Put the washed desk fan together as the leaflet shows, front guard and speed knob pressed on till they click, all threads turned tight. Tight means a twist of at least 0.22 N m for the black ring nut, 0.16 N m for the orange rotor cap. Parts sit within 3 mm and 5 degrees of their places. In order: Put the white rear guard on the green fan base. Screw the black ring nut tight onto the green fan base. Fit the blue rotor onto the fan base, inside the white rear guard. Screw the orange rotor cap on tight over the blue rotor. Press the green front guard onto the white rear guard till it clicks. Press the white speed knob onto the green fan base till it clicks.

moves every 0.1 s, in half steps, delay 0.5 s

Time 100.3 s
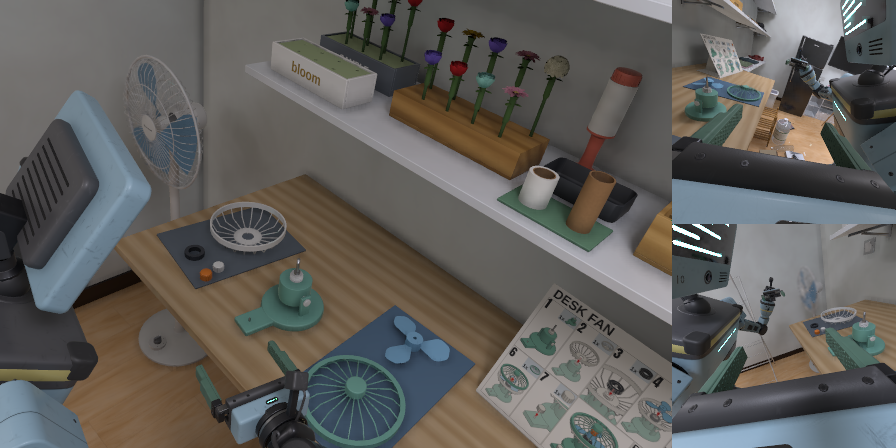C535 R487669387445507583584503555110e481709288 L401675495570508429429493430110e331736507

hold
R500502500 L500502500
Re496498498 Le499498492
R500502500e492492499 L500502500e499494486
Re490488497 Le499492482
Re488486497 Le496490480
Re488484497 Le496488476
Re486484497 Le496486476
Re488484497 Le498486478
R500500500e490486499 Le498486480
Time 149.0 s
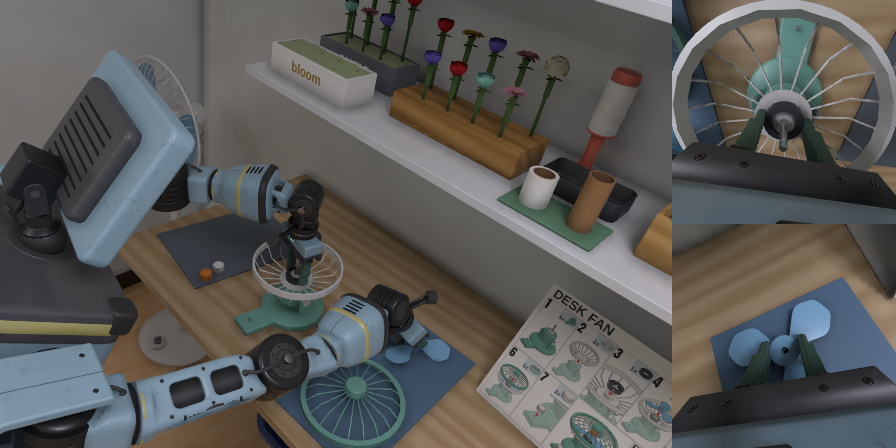C535 R587734469552578535556500417038e503685396 L511715488500600500447500585049e433667498

L500500500500500500517
hold
hold
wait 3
R500498500 L500498500
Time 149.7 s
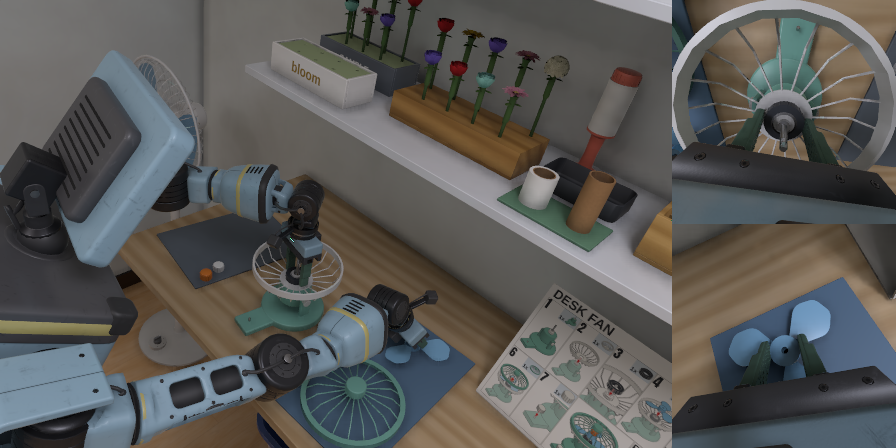C535 R587734469552578535556500417038e503685396 L511715488501600500447500585066e433666498

R500478500 L500486500498504500500
R498452500500498500500 L498468498498502500500
R494424502500492500500 L496442500500484500500
R486408503498488502500 L490422503500464502500
R474398506498484502500 L469430511500442502500
R461400511498482502500 L445454516500424502500
R443410517500480502500 L432478524498414502500
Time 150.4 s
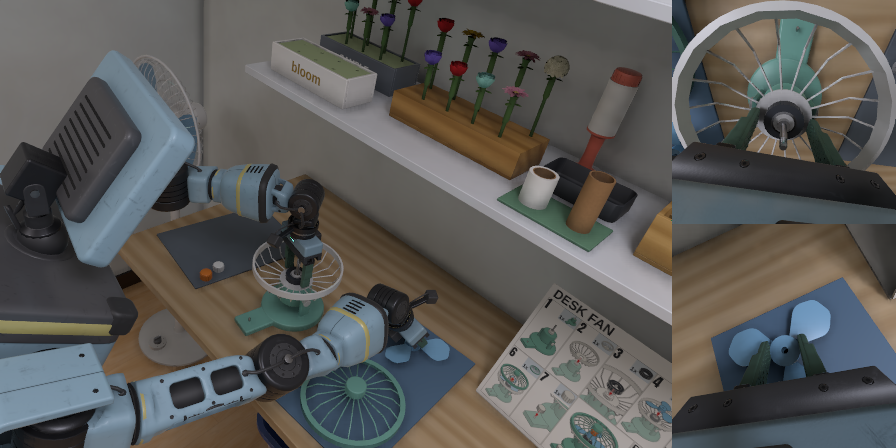C535 R587731469552578536556500417038e505684394 L511712488500600500448501586066e433665498

R429418520500478502500 L434488521498412502500
R419430521498478502500 L437498519498410502500
R412442523498476502500 L441502517500408502500
R404456528500474502500 L441506519498408504500
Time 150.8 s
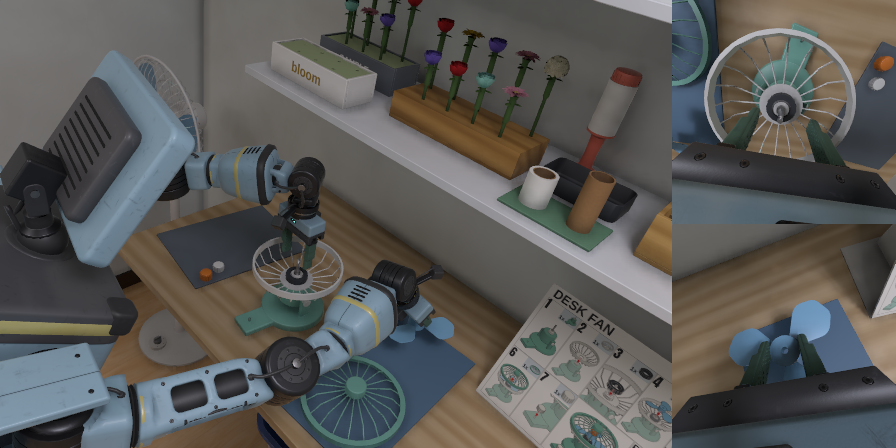C535 R583711470548578540564500423038e509678388 L506699489500600500424500565066e429658503

R398462530502474502500 L445508516498408504500
R396472530502476500500 L447510516500410504500
R394480531502476500500 L447514516500410502500
R394488531500478502500 L449516516500408502500
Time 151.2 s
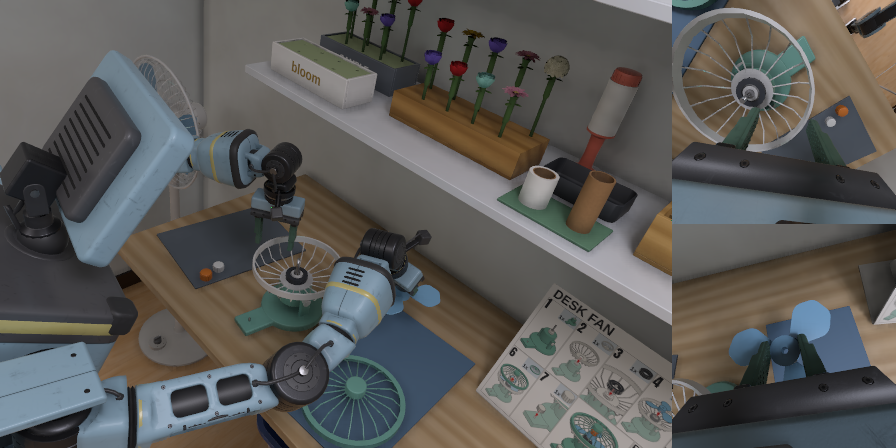C535 R567695474540579546575500434038e512675383 L492696494501600500400501505066e417659516

R392492531500478500500 L449520516498408502500
R394500531502482500500 L449522516498410504500
R400510530502484500500 L449526516500410504500e450504524
R420518523502488500500 L449532516500408502500
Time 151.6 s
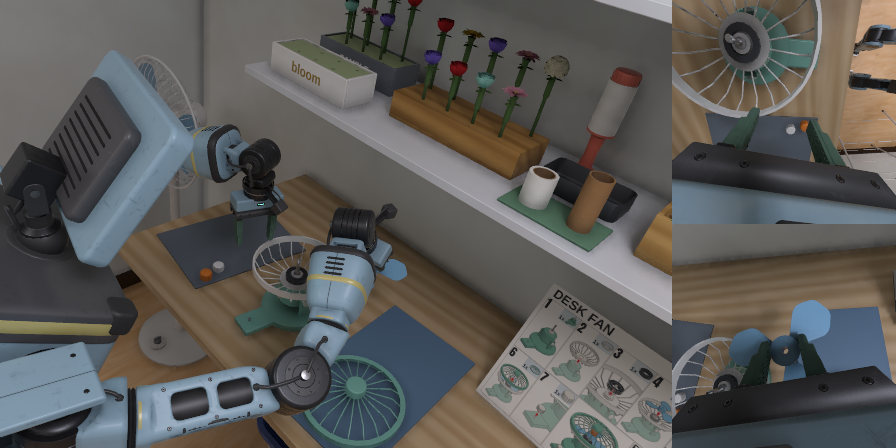C535 R545687480532579553586500449038e512675382 L480698498500600500419500441066e407661524

R439526517502492500500 L451538516500408502500
R465530511 L453550514500410502500
R486526505500498500500 L457558514500414502500
R498516500 L469564511500426502500
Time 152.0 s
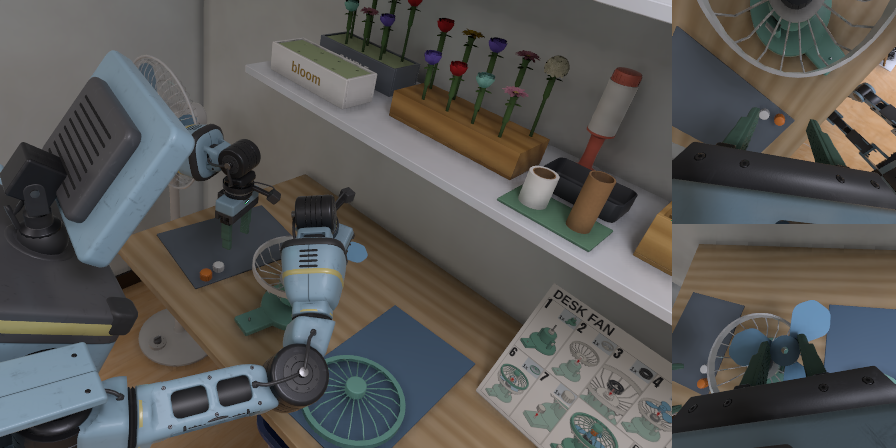C535 R522686487524578558593500462038e510677386 L469703501500600500473500404066e396663530

L478564506500442502500
L490550503500464502500
L496534502500484500500
L500518500500494500500
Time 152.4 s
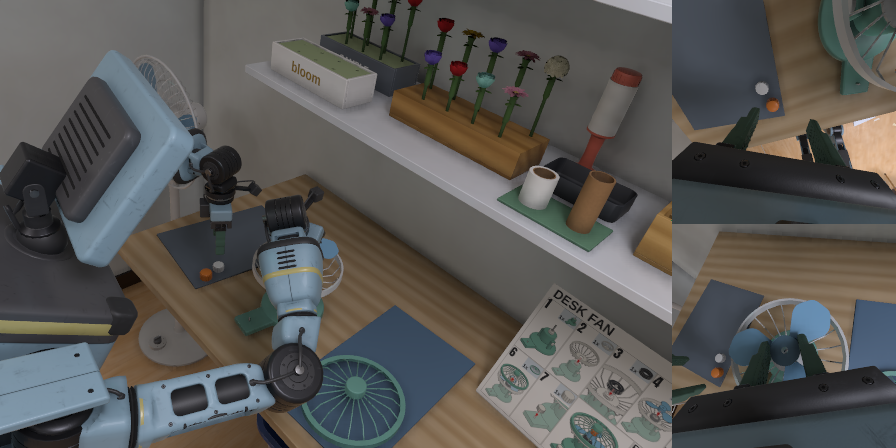C535 R511692490521577560594500467038e509681387 L459712505501600500538500408066e385667534

hold
hold
hold
hold
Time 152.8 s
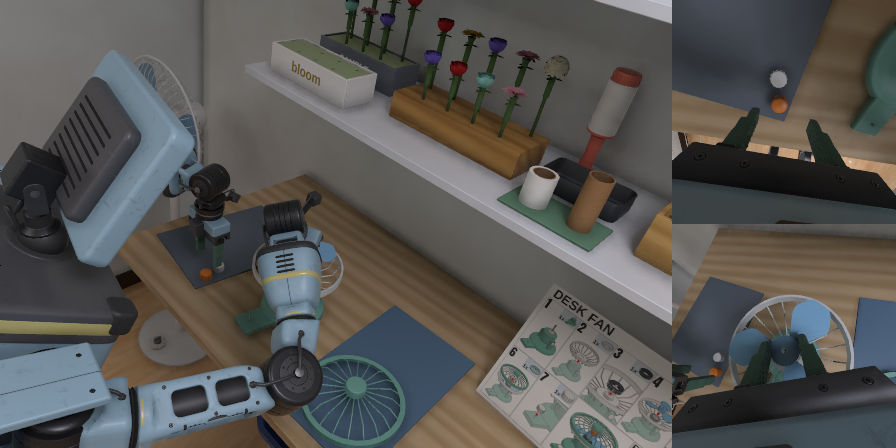C535 R511693490521578560595500467038e509682387 L455724506500600500569500428066e382672535

R500500502
R498500504
R499502508
R499502508
R498504506
R498508504
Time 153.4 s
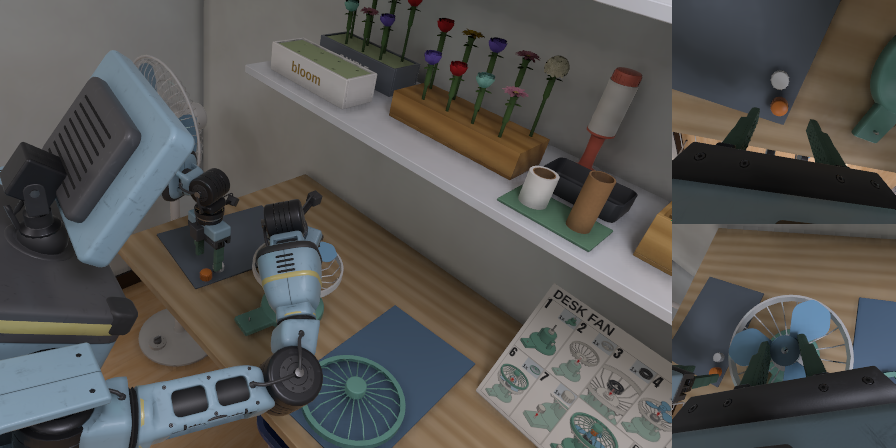C535 R511693490521578560594500467038e509682387 L455725506500600500570500429066e382673535

R498512500
R500510500
R500510500
R500510500
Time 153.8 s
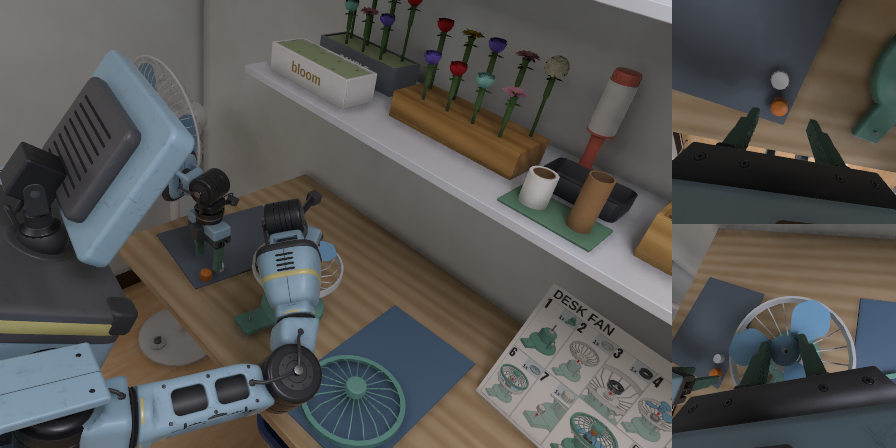C535 R511694491521578560595500467038e508682388 L455725506500600500570500429066e382673535

R500512500
R500512500
R500512500
R500512500
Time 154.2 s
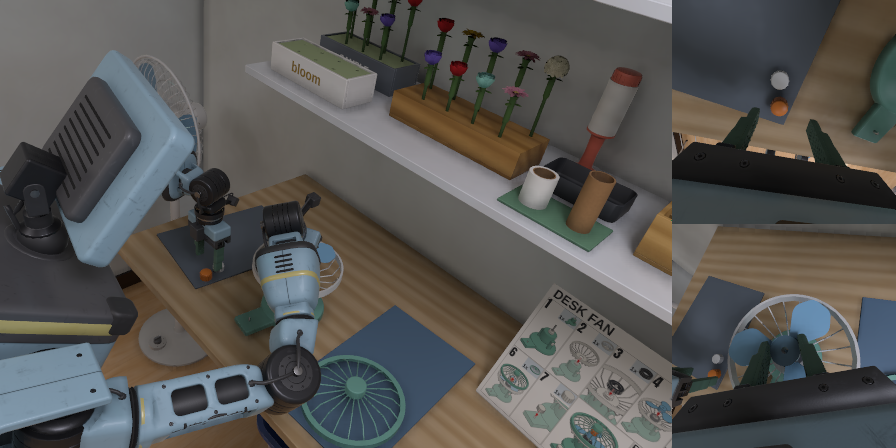C535 R511696492521578560594500467038e508683388 L455725506500600500570500428066e382673535

R500512500
R500510500
R500510500
R500510500
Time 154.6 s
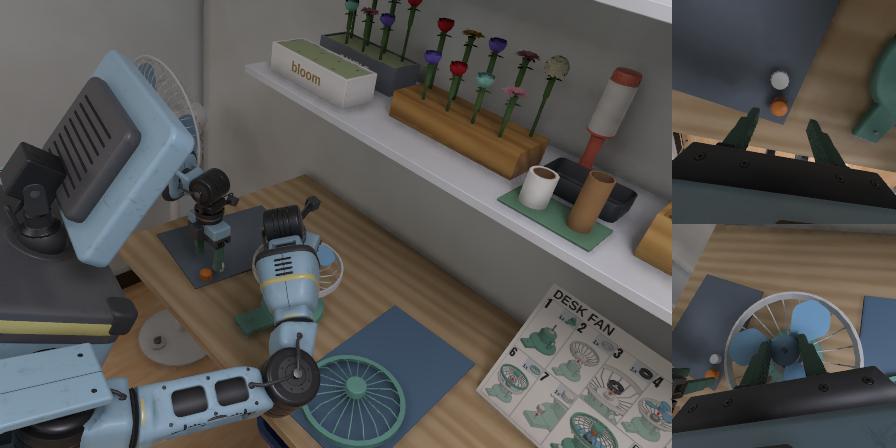C535 R511698492521578560595500467038e508684388 L455725506500600500570500428066e382673535

R500512498
R500512498
R500512500
R500510500
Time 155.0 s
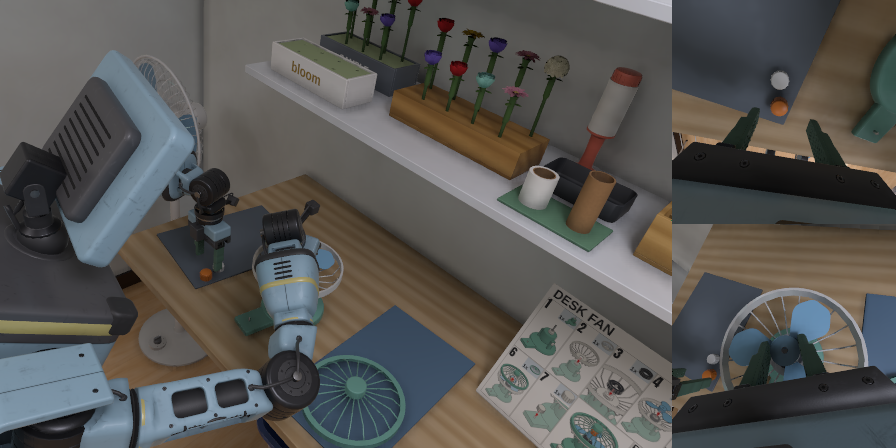C535 R511701492521578560594500467038e508686387 L455725506500600500570500428066e382673535

R500510500
R500506500
R500504500
R500504500
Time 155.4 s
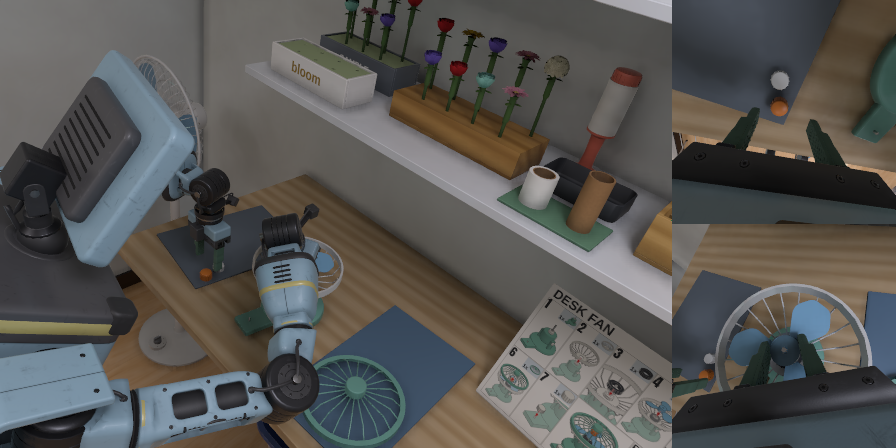C535 R511703492521578560595500467038e508687387 L455725506500600500570500428066e382673535

R500506500
R500508500
R500500500500500500500
hold
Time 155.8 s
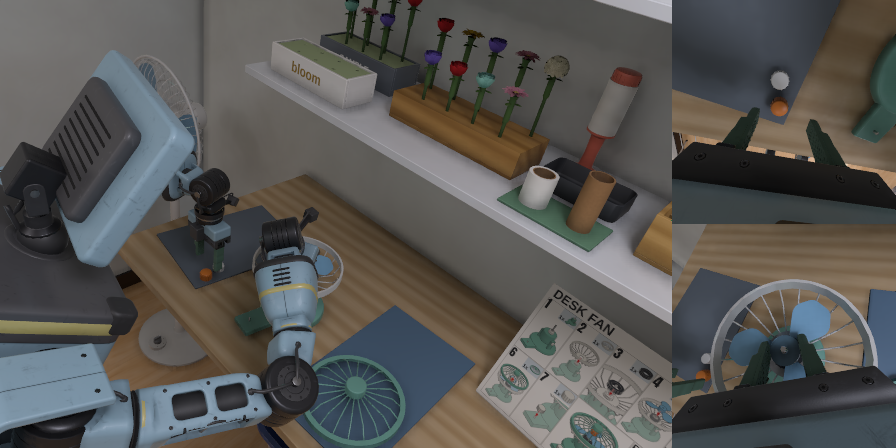C535 R511705492521577560594500467038e508688387 L455725506500600500570500428066e382673535

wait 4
R500500500500500500518 L500502500500500500486
L494520502
L490538505
L490550505
L494550504502500500500
L496542502
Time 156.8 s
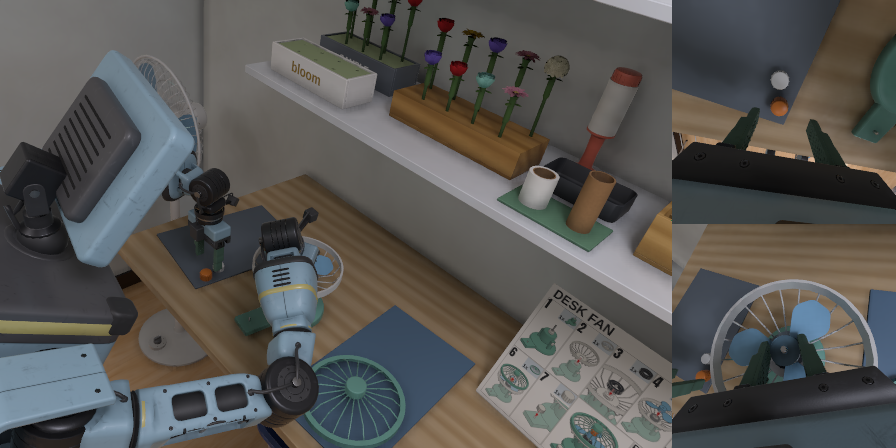C535 R511705492521577560595500467038e508688386 L455725506500600500570500428066e382673535

L498530500
L500514500
hold
hold
